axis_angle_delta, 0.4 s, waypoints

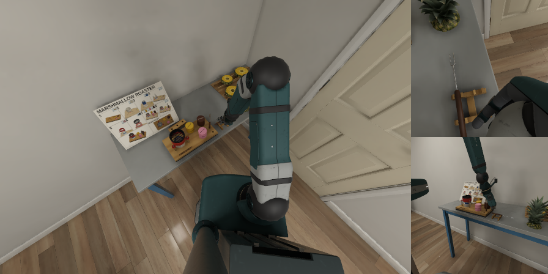R 564 133 960, 39 64 -66, 7 -73 -68, 8, tips 15 30 125, 15 64 126, 6 43 74. Base. Camera 5 179 1722, 48 5 -87, 10 -100 0

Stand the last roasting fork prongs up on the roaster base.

position: 1.8 -1.4 -0.1; rotation: -0.08 0.83 -0.56 26.1; gripper: 0.8; thumb: 0.0 0.1 0.0; index: 0.0 0.0 0.0; middle: 0.0 0.0 -0.1
base: 0.0 0.0 0.0
